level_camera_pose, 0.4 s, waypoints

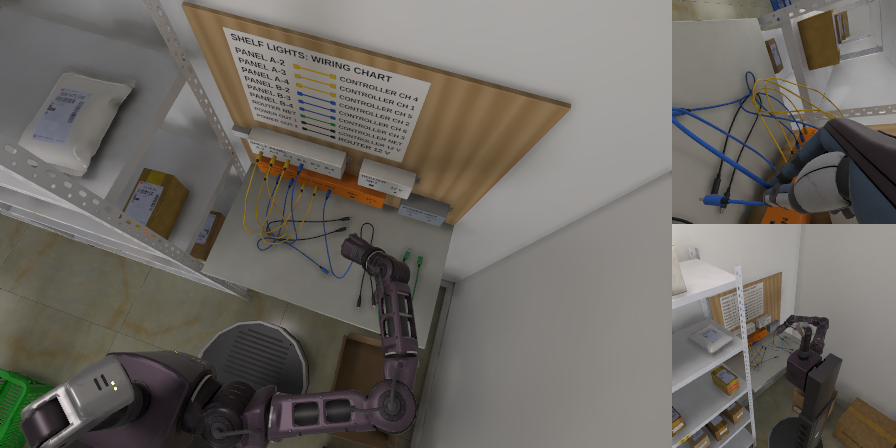R 61 935 261, 15 85 51, -96 0 29, 0, tips 14 34 106, 15 45 106, 5 38 53, -8 36 47, -18 35 43. Base. Camera 1977, 1 94 33, 100 -1 0
R515734315515585551404500529000t500500500i500500500m500500500r500500500l500500500 B500500500

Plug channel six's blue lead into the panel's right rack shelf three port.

R515733315515585551404500529000t500514495i502485494 B500501500
